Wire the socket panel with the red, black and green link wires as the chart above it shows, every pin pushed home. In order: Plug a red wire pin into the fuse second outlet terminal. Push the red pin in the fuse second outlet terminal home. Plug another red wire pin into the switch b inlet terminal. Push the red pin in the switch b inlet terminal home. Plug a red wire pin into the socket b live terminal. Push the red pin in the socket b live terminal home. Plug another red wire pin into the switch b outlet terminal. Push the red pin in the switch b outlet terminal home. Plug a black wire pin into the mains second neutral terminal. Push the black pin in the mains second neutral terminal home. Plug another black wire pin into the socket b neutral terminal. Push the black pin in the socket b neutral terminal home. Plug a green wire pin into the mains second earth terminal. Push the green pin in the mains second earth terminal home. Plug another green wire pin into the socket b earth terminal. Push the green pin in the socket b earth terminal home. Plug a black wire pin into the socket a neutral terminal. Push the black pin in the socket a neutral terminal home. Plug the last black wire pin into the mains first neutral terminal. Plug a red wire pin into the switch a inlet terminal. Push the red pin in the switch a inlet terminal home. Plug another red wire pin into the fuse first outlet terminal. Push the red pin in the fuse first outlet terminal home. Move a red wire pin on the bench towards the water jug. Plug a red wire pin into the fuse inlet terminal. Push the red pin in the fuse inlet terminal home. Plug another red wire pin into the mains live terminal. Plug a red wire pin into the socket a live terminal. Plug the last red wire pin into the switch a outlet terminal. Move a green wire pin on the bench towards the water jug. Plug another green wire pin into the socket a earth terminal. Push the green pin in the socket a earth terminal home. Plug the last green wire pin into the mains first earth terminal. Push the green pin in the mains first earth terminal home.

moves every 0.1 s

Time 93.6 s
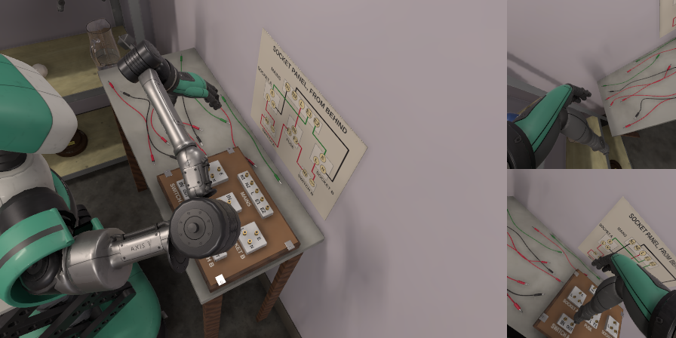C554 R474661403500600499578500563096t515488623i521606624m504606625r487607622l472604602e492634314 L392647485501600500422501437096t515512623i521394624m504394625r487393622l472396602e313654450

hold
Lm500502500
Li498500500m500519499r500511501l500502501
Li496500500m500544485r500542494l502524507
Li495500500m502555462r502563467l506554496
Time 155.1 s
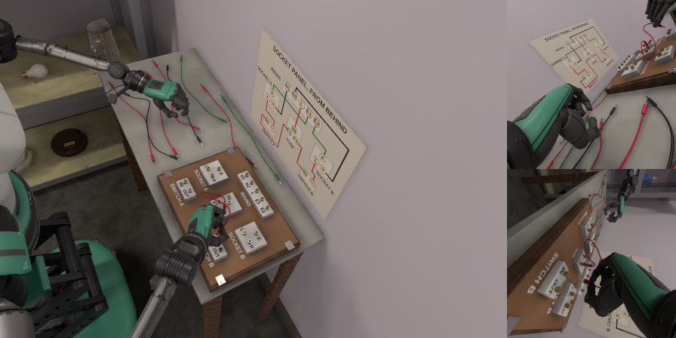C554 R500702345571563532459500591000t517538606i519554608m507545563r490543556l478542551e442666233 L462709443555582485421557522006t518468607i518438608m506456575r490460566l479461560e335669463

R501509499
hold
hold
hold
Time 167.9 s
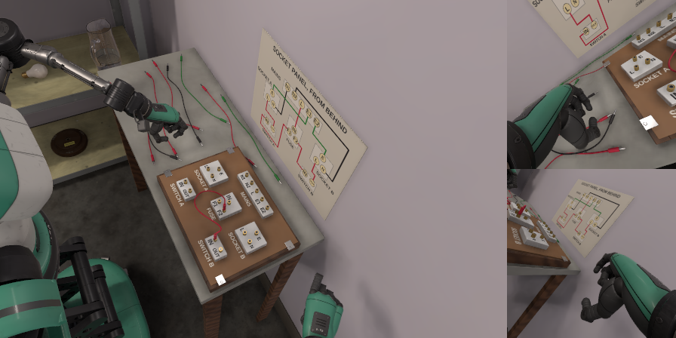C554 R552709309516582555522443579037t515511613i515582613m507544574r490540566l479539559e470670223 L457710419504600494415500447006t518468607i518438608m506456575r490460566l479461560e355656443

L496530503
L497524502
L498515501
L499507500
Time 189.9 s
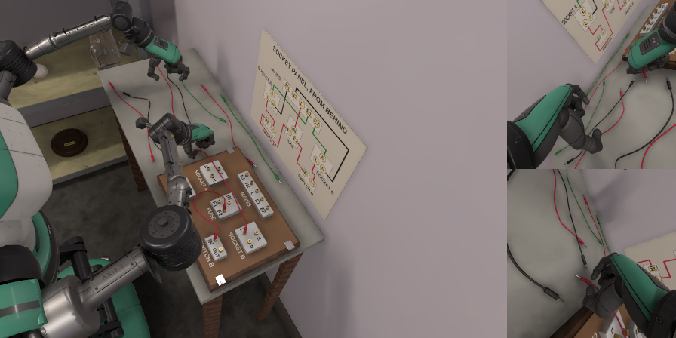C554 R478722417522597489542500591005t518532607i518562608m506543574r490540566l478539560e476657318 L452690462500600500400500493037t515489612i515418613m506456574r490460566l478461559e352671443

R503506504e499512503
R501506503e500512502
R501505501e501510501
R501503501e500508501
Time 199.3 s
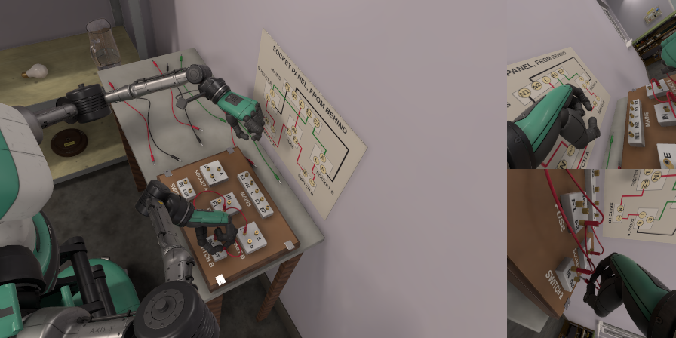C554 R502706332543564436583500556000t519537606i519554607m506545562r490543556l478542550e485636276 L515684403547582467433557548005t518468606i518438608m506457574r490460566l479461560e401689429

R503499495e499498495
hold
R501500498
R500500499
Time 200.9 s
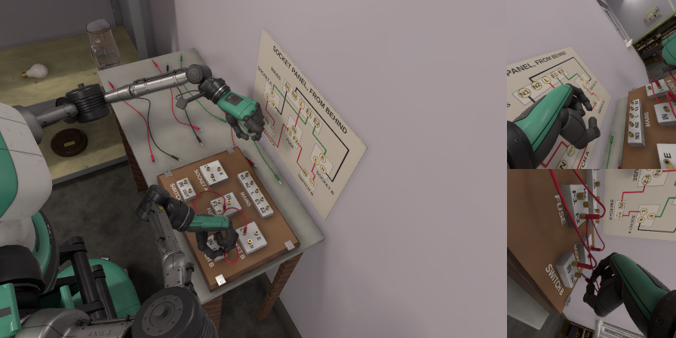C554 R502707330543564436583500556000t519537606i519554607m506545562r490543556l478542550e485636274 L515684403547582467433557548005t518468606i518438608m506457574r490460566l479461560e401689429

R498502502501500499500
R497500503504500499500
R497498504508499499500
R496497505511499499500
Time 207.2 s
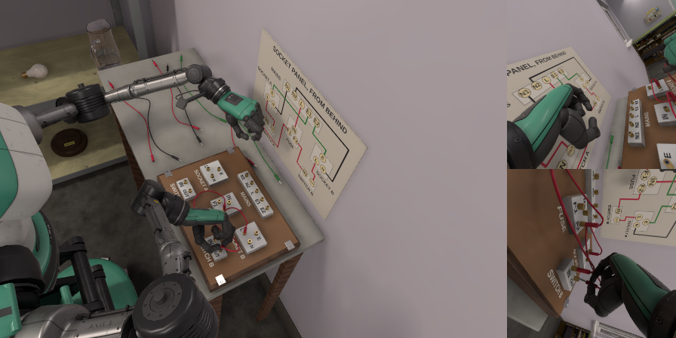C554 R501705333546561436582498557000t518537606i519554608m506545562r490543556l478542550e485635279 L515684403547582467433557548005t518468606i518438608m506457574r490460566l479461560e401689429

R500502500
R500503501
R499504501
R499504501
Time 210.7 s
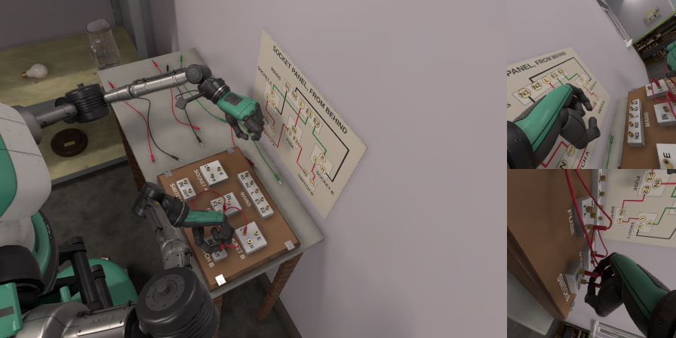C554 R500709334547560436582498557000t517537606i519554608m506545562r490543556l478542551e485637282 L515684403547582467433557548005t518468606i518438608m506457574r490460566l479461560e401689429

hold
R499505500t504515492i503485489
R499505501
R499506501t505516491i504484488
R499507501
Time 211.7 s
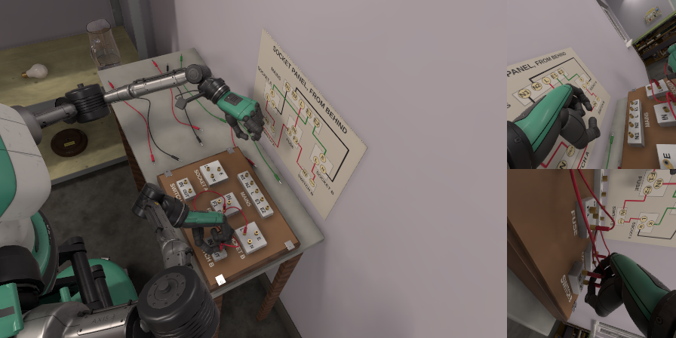C554 R500710334547560435582497557000t517538606i519554608m506545562r490543556l478542551e485638283 L515684403547582467433557548005t518468606i518438608m506457574r490460566l479461560e401689429

Rt503516490i504484489
Rt502512493i503488492
R499505501t501504498i501495498
R499504500t500499500i500501500
R499502500t500498500
R500500500500500501500t500497500i500502500
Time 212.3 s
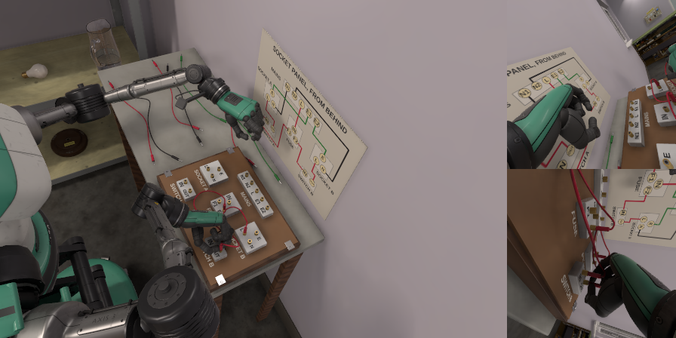C554 R500710334547561436582498557000t517537606i519555608m506545562r490543556l478542551e485638282 L515684403547582467433557548005t518468606i518438608m506457574r490460566l479461560e401689429

R500495500503500502500t500497500i499502500
R499489501507499502500t500495501i499507500m500500502r500499501l500499501
R497485502512499504500m500499506r500500503l500500503
R497483504516498506500t501499500m500498507r500498506l500499504
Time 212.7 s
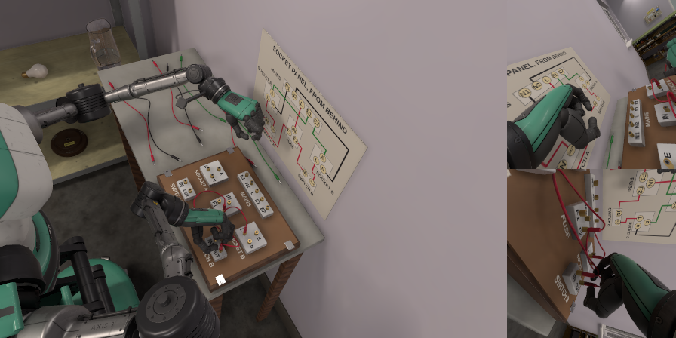C554 R499707335545568442581496558006t516532607i518561608m506544565r490542558l478541552e485637277 L515684403547582467433557548005t518468606i518438608m506457574r490460566l479461560e401689429

R499483504518498507500i500501500m500499507r500499503e496497467
R502486504518498507500m500500506r500497504l501498504
R506490506517498507500r500498503
R510495507517498507500r500499504l501499503
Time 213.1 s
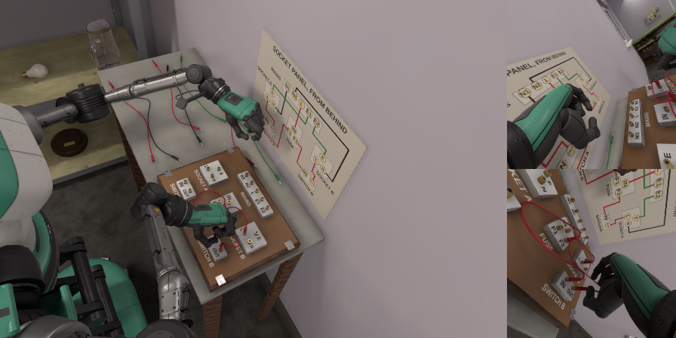C554 R500702338537585463581490558005t517532606i518562608m506543573r490540563l478539557e484637263 L515684403547582467433557548005t518468606i518438608m506457574r490460566l479461560e401689429

R513497507518498506500m500500501r500500502
R513498506518498506500l500500502
R512498503518498506500r500501501
R511500500517498507500
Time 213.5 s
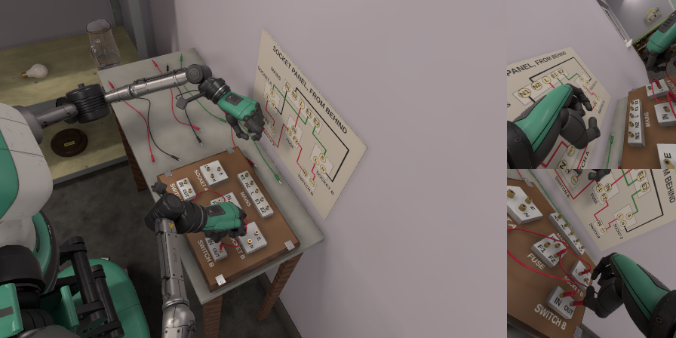C554 R504701341529595486580483557005t517532606i518562608m506543574r490540565l478539560e484644250 L515684403547582467433557548005t518468606i518438608m506457574r490460566l479461560e401689429

R509502496516499506500e490514468
R507503494514499505500
R503505495510499503500
R501507497505499502500
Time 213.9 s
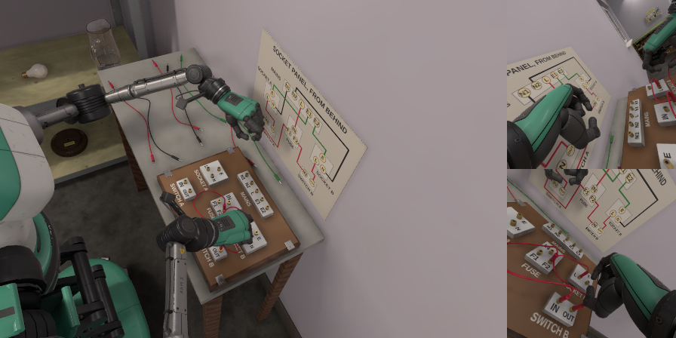C554 R507703341522597506581479555005t517532606i518562608m507543574r490540566l478539560e480649239 L515684403547582467433557548005t518468606i518438608m506457574r490460566l479461560e401690430

R499510498
R498512499
R498514500t501499501
R499515500
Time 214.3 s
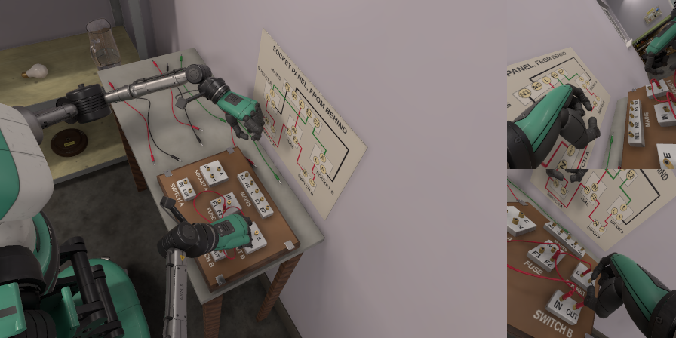C554 R507705340521598507581479555004t516533606i518562608m507543574r490540566l478539560e480651238 L515684403547582467433557548005t518468606i518438608m506457574r490460566l479461560e401690430

R500517499
R501519499t503497502
hold
Rt504495503
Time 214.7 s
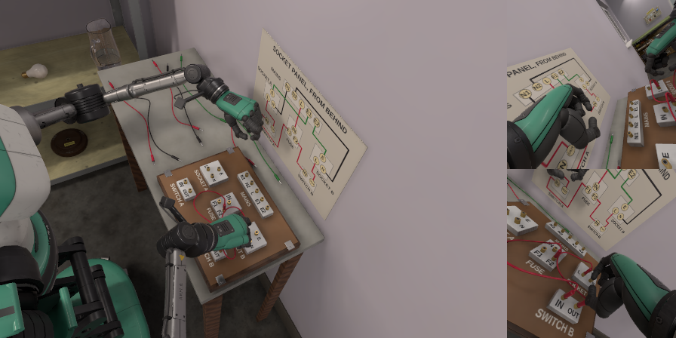C554 R506706340520598507581479555002t515535604i518562608m506543574r490540566l478539560e480651238 L514684403547582467433557548005t518468606i518438608m506457574r490460566l479461560e401690430

Rt505495504
Rt505494504
Rt506491504i500502499
R501517499t506485504i499507499 L499501501499498501500
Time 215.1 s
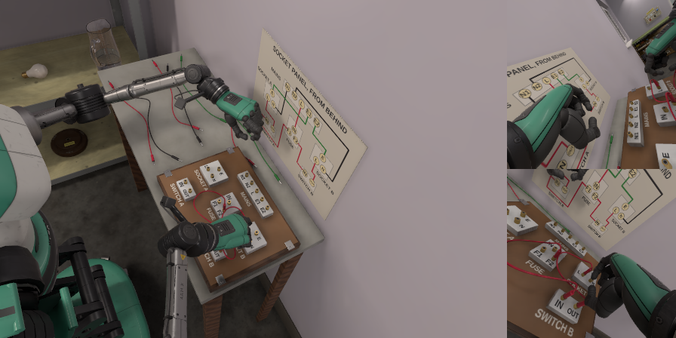C554 R506706340519598506581480555003t516535605i518563608m506543574r490540566l478539560e480651238 L514684403547582467433557548005t518468606i518438608m506457574r490460566l479461560e401690430

R501516499t505477503i498513500 L495503502499495502500
R500515499t503473504i497516503 L489505504499491504500e480498512
R498513499t502473505i498513505 L483506504499488505500e474496515
R496510498t504475504 L478506504498485506500e469495516
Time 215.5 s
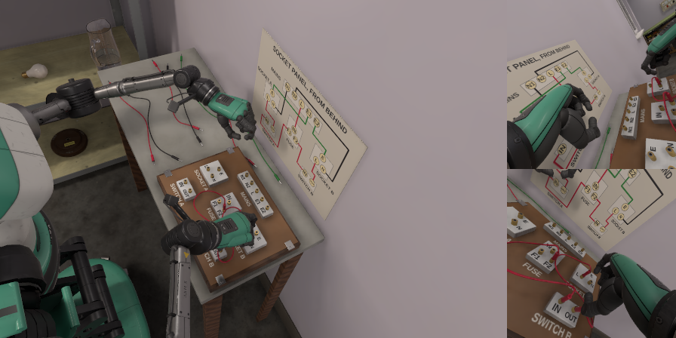C554 R508705341519598506581481555027t516519609i515581612m506543574r490540566l478539560e480651239 L509686405546584472424554536005t518468606i518438608m506457574r490460566l479461560e393689434

R495508497t505477503i500503503 L475507503497483507500
R495505497t503478501i500501501 L474506503497483507500
R494502497t502479500 L473506503498483508500
R493499497t502480499 L472506504498482508500
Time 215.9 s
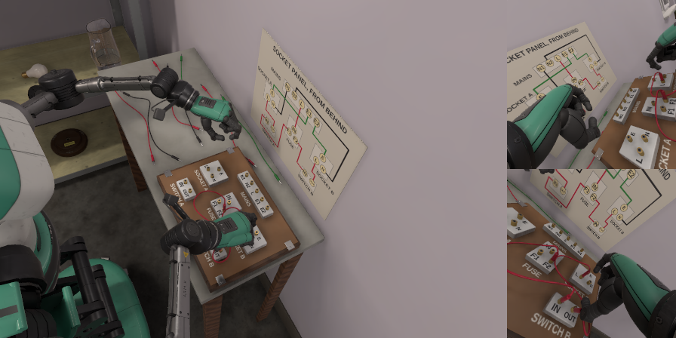C554 R507704341519598506581480555038t516510612i515582613m506543574r490540566l478539560e480650238 L498689407544588480412546514005t518468606i518438608m506457574r490460566l479461560e380687439

R494497498t502481499 L472506504497482507500
R496496499 L473507505497482507500
R496494499 L473507505498482508500
R497491497500499499500t503488498 L473507504498482508500
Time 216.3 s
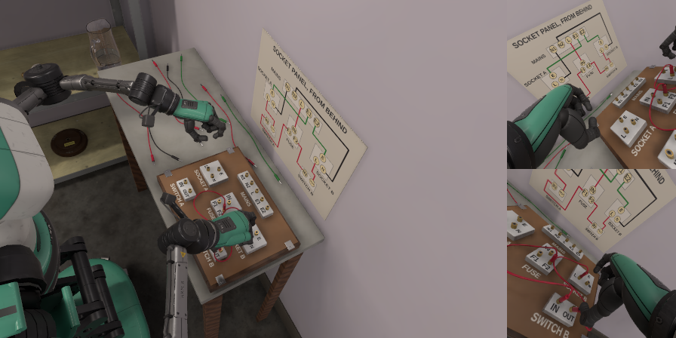C554 R507702340520598507581479555044t516503613i515582613m506543574r490540566l478539560e480650238 L487693409539591488408537488005t518468606i518438608m506457574r490460566l479461560e371685441

R500486497500497499500t502492498 L474507504497482508500
R506478495501494500500t502496498 L474508504497482508500
R515474493501491500500t501506500 L475511504498482508500
R526476489502488500500t499511501 L479515503498482508500
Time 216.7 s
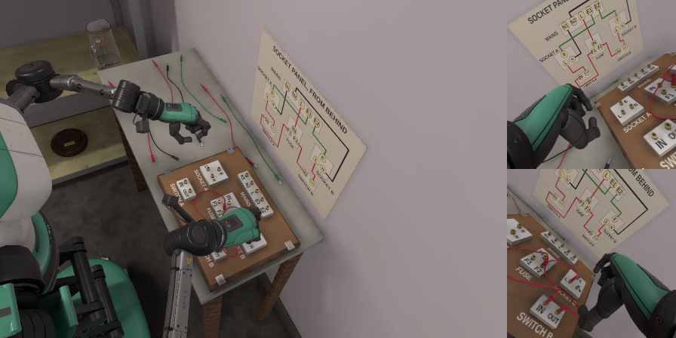C554 R511693338520597510575478563048t517500611i515582613m506543574r490540566l478539560e477651233 L476696410532595493411527463005t518468606i518438608m506457574r490460566l479461560e366684442

R536479485502485499500t498511502 L481518503498482508500
R544488481503484500500t498509501 L482520503498483508500
R548496480503483500500e493506492 L482521503498483508500
R550503479503483499500 L483522503498482508500
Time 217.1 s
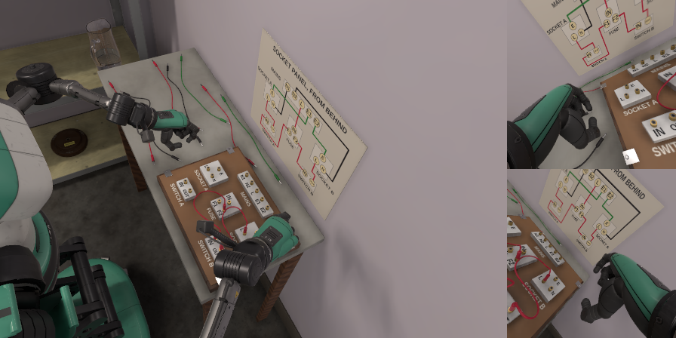C554 R530689332516597518558476577037t515511613i515582613m506543574r490540566l478539560e473654227 L468705412523597497422517440005t518468606i518438608m506457574r490460566l479461560e366686441

R551506479503483498500 L483521503498482508500
R550512478502483499500 L483521502498482508500e507504499
R549514479502483499500 L483521502498483508500
R545515481503485499500 L485520503498484507500
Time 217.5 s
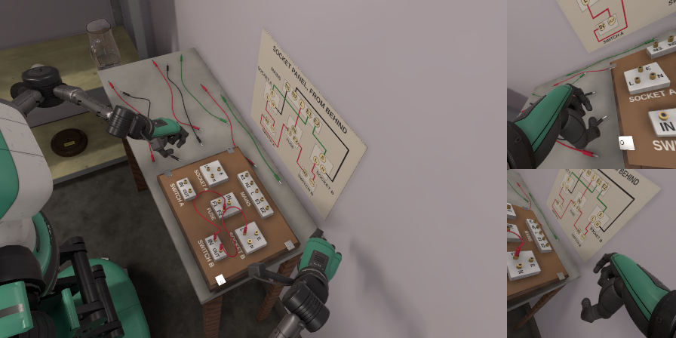C554 R548693325512596524541473587037t515511613i515582613m506543574r490540566l478539560e476656231 L461713412515599498436508424005t518468606i518438608m506457574r490460566l479461560e368688441

R539513484503487499500 L486520502498486506500
R528510488502490499500 L490517502499490505500
R518506493501493499500 L493513501499494504500
R509503496 L496509500499497502500
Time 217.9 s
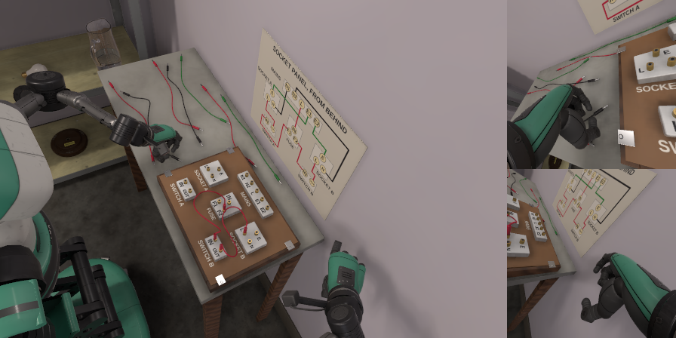C554 R561697320508595529526469592037t515511613i515582613m506543574r490540566l478539560e482660239 L456720413508600497449501414005t518468606i518438608m506457574r490460566l479461560e370691440

L499506500
hold
hold
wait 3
L501502501500498500500
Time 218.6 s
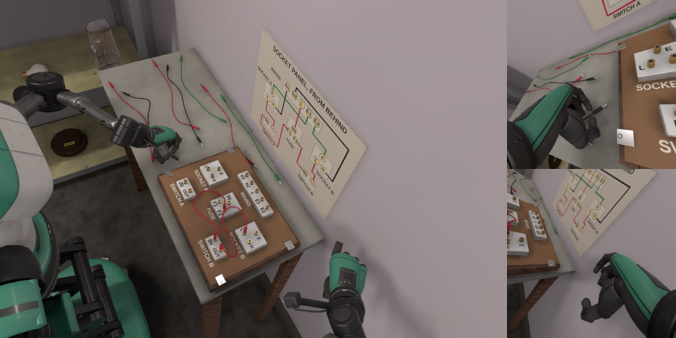C554 R561697320509595529526470592037t515511613i515582613m506543574r490540566l478539560e482660240 L456721413508600497449501414005t518468606i518438608m506457574r490460566l479461560e370691439

L503504502501497500500
L505506503501497500500
L505508504500497500500
L503508503500497500500
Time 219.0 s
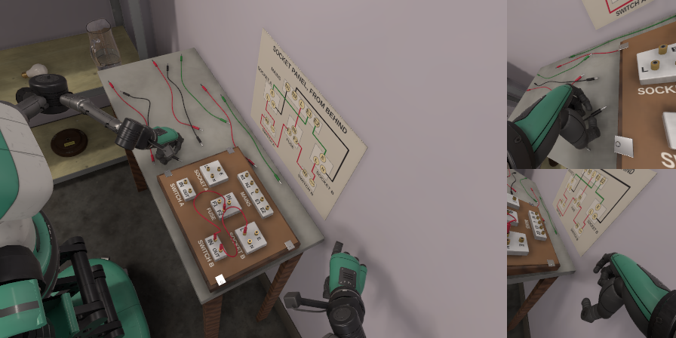C554 R561697320509595529526470592037t515511613i515582613m506543574r490540566l478539560e482660240 L458724414508600498453501412005t518468606i518438608m506457574r490460566l479461560e371693439

L502507502
L501505501
L501503501
L500501501
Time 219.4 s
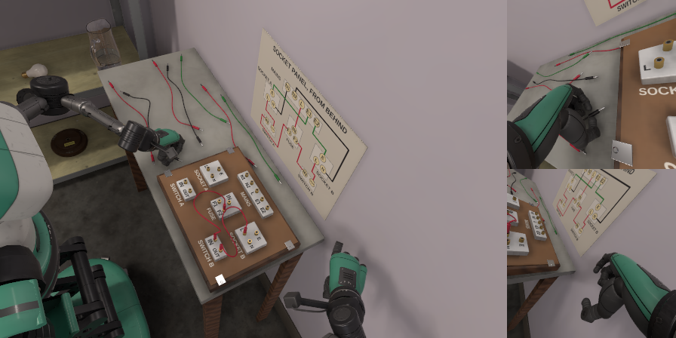C554 R561697320509595529526470592037t515511613i515582613m506543574r490540566l478539560e482660240 L459726415508600498454502411005t517468606i518439608m506457574r490460566l479461560e371693438

hold
Li499500500
L500501500
Lt500497500i500502500
Lt500495500i501505500
hold
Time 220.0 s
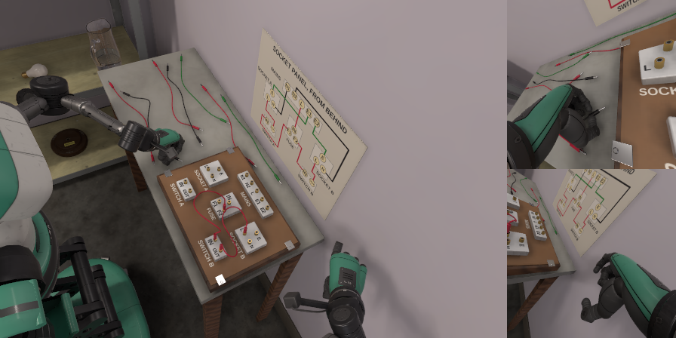C554 R561697320509595529526470592037t515511613i515582613m506543574r490540566l478539560e482660240 L459726415508600498454502411001t518465606i519442607m506457574r490460566l479461560e371693438

Li500504500
Li500504501
Lt500503501i500502501
Lt500501499i500501499r500500499
Lt501498498i501503498m500500497r500500497l500500498
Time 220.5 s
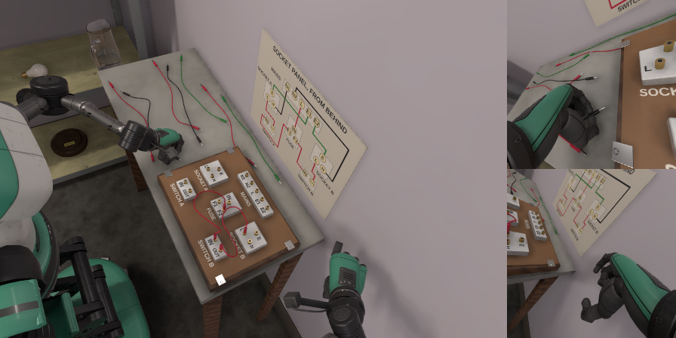C554 R561697320509595529526470592037t515511613i515582613m506543574r490540566l478539560e482660240 L459726415508600498454502411000t518465606i519445608m506457574r490460566l479461560e371693438

Lt501496497i501504497
Lm500500497r500500497l501500497
Lt500495498i500505498m500500497r500500497
Lt500495499m500500497r500500497l501499497
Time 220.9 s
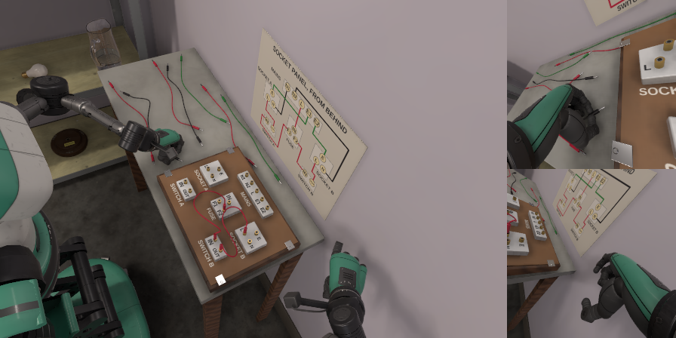C554 R561697320509595529526470592037t515511613i515582613m506543574r490540566l478539560e482660240 L459726415508600498454502411000t518464605i519446606m507456570r490460562l479461557e371694438

Lm500500497r500500497
Li501505498m500500497r500500497l500500498
Lm500500497l500500498
Lm500500497r500499497l500500498
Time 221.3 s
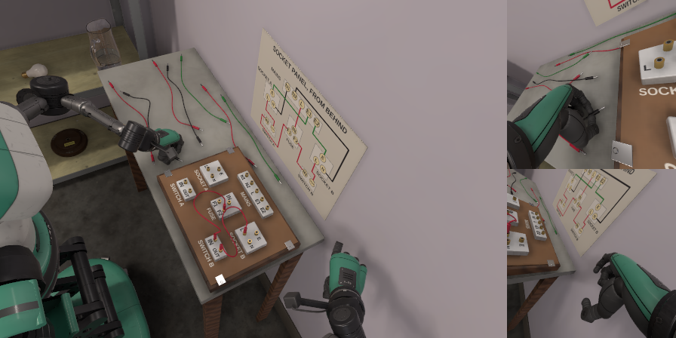C554 R561697320509595529526470592037t515511613i515582613m506543574r490540566l478539560e482660240 L459726415508600498454502411000t518463605i519446607m507456567r490460559l479460554e371693438

hold
Rt501503496i501497496 Lm500499498l500499498
Rt502508494i502492494 L500498500
Rt502512494i502488495 L500495500m500499498r499499499
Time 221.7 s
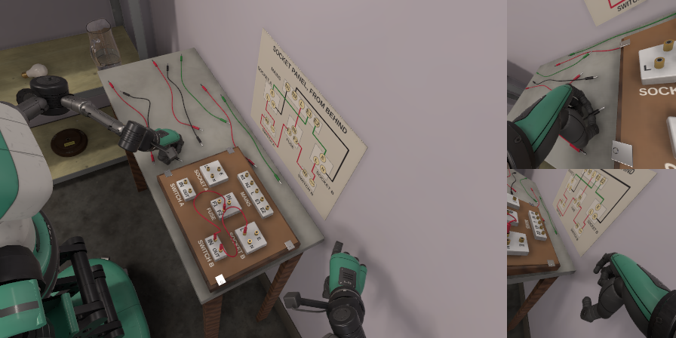C554 R561697320509595529526470592031t516514609i516579610m506543574r490540566l478539560e482660240 L459726415508600498454502411000t518463606i519446607m507456564r490459557l478459551e371693438

Rt501510497i501489498 L502488500501502500500
Rt501511499i501489500 L504482498503504501500
Ri500495500 L507476496505506503500t500494498i501506497r500498499l500499500
Ri501495500 L511472495507508504500
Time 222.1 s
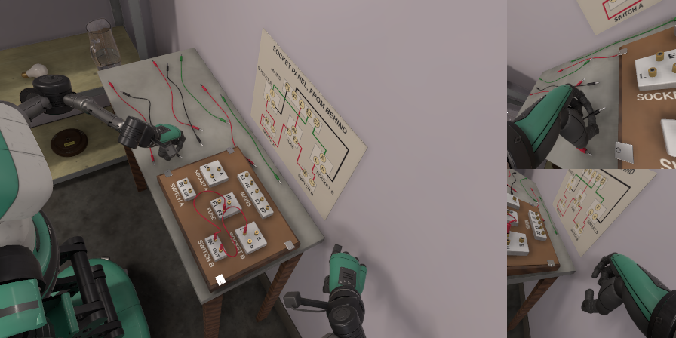C554 R561697320509595529526470592011t517528606i517565608m506543574r490540566l478539560e482660240 L460719415506600501450504414000t518463606i519446608m507455563r490458556l478459551e375692438

Rt501504500i501496500 L514469494510511505500e526487498
Rt500496499i501497499l501500499 L516467493511513505500e528484498
Rt500502498i501492497m500500498r500500498l501500498 L517466493512514506500e528483496
Rt500501500i500499500m500500501r499500500l501500500 L517468492512514506500e527484495
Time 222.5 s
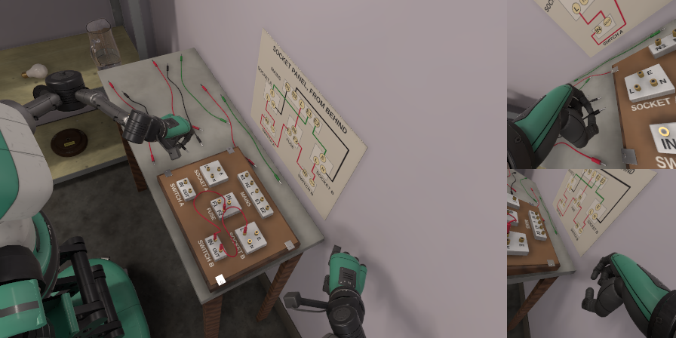C554 R561698320509595529526470592008t517528606i519561607m506543573r490540565l479539559e482660240 L466706413499599515435511425000t517463606i519446608m507455563r490457556l478458551e387686437

Rr500500501l500500501 L518469492512514505500e526482494
Ri499501501r500500501l500500501 L519473491512514505500e524483493
Rt500501500i499502500 L523478490512514506500e525484491
Rt500501500i500501500 L526484488511513506500e524485489
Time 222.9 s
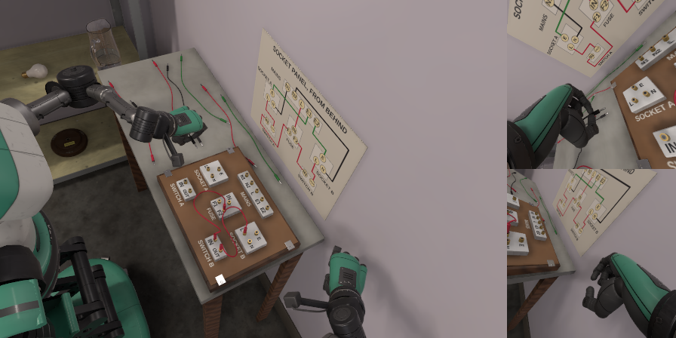C554 R561697320509595529526470592005t518531606i518560607m507543574r490540566l479539560e482660240 L475694410495594533420516442000t517463606i519446608m507455563r490457556l478458551e398679435

L529492486511513505500
L532496485512514505500
L533500485512514505500
L534500485511514505500
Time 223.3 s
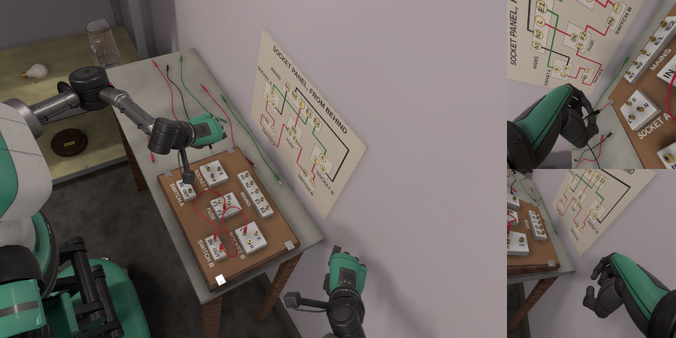C554 R561697320509595529526470592005t518532606i518561607m507543575r490540566l479539560e482660240 L488692405494587549409516461000t517463606i519446608m507455563r490457556l478458551e408674428

L534500485511514505500
L534500485512514505500
L534501484512514505500
L534501484511515505500
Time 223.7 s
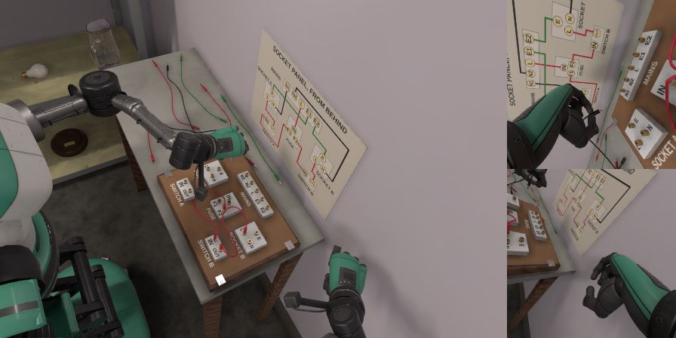C554 R561697320509595529526470592005t518532606i518561607m507543575r490540566l479539560e482660240 L503691399498577564402512482000t517463606i519446608m507455563r490457556l478458551e417671421

L532503485511515505500e515491483
L529507487511514505500
L524513489510512504500
L518518492508510503500
